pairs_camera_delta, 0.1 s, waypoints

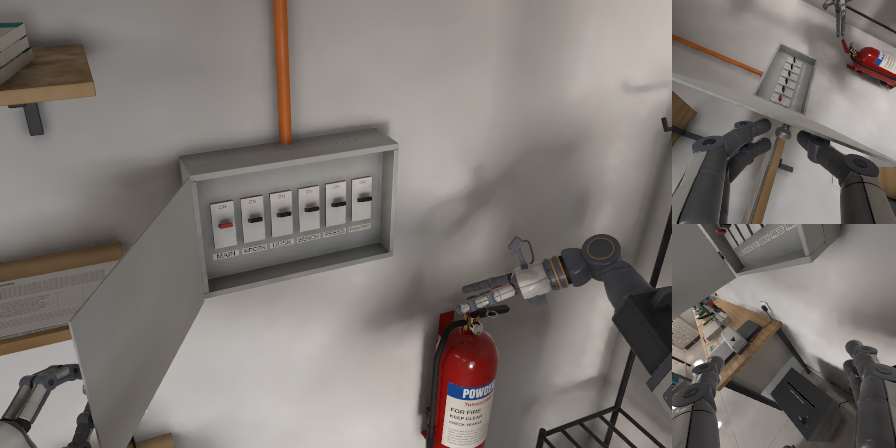R 244 141 1134, -89 34 30, 30 -6 95, 126, tips 0 -75 146, 12 74 147, -12 74 147. L -299 198 723, 33 -45 83, 31 88 35, 27, tips 0 23 146, 12 -22 147, -12 -21 146. Camera 1833, 0 -88 -47

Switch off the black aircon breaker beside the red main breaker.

R: position x=+1 y=+0 z=+0 rotation rx=+0.0 ry=+0.0 rz=+0.1 | L: position x=+1 y=+0 z=+1 rotation rx=-0.1 ry=+0.0 rz=+0.0 grip=+2 thumb thumb_x=+0 thumb_y=+1 thumb_z=+0 index index_x=+0 index_y=-2 index_z=+0 middle middle_x=+0 middle_y=+0 middle_z=+0
